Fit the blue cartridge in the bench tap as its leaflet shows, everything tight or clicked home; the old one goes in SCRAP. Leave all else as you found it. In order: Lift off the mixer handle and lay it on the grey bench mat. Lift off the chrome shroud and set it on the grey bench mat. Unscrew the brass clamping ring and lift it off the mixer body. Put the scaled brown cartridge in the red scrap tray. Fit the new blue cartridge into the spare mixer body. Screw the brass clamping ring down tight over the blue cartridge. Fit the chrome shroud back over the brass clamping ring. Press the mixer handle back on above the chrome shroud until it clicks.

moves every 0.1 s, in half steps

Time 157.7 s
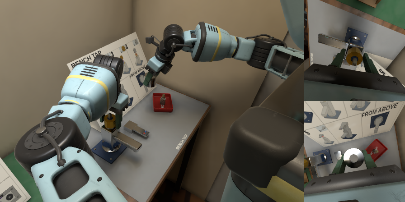C538 R508620431470594519554500584049e601572410 L476634379500600500406500535054e468576302

L500502500500396500500
L500500500500396500500e502504501
L500500500502396501500
L500500500501398502500
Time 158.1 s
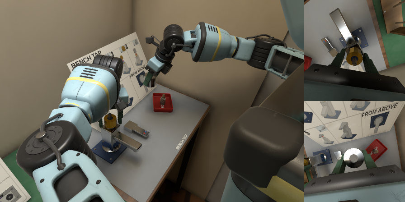C538 R508620431470594519554500584049e601572410 L476634379500600500409500459054e468578302

L500502500500396500500
L500500500500396500500
L500500500500396500500e502506501
L500500500500398500500
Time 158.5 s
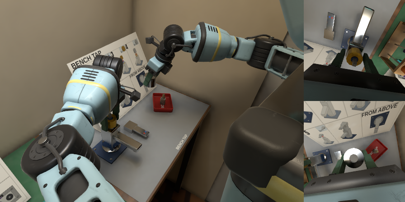C538 R508621431471594519554500584049e601572410 L476634380500600500465500406054e469580302

L500500500500404500500
L500500500500440500500
hold
hold
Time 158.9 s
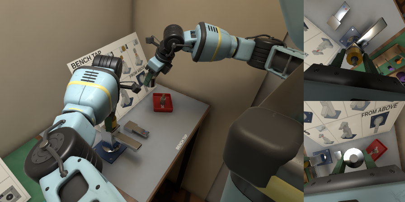C538 R508620431470594519554500584049e601572411 L476634379500600500501500400054e470581302

L500500500500500500460
L500500500500500500460
L500500500500500500460
L500500500500500500490
L500500500500500500490
L500500500500500500490
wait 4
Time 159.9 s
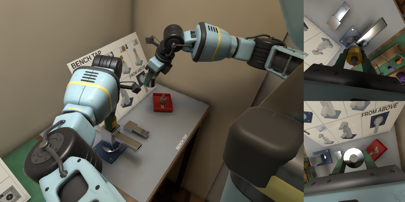C538 R508620431470594519554500584049e601572411 L476634379500600500501500400041e470582302

L500500500500544500500
L500500500500588500500
L500502500500604500500e494484500
L500502500500604500500
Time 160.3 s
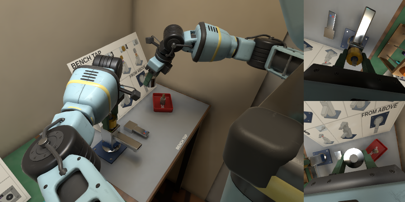C538 R508620431470594519554500584049e601572410 L476634379500600500451500413041e469580302

L500502500500602500500
L500502500500602500500
L500502500500604500500
L500502500498604499500
